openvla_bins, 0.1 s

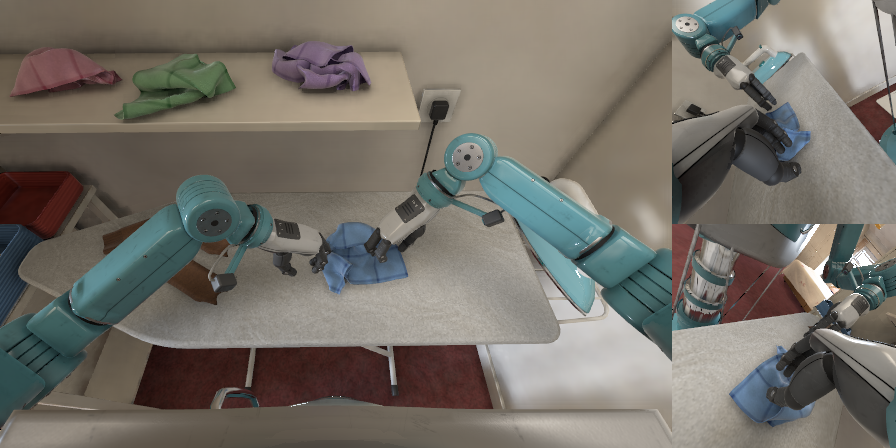R 109 52 577, -1 55 84, -92 32 -22, 28, tips 15 25 124, 21 68 125, 4 68 125. L -60 82 551, 0 58 81, -96 22 -16, 26, tips 15 -26 124, 21 -67 125, 4 -67 125. Base. Head 0 54. Camera 1457, 0 -58 -81

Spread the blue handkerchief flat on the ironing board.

132 130 130 126 120 116 74 128 128 128 128 128 128 128 128 128 134 129 130 128 131 133 69 128 128 128 128 128 128 128 128 128 128 128 128 128 128
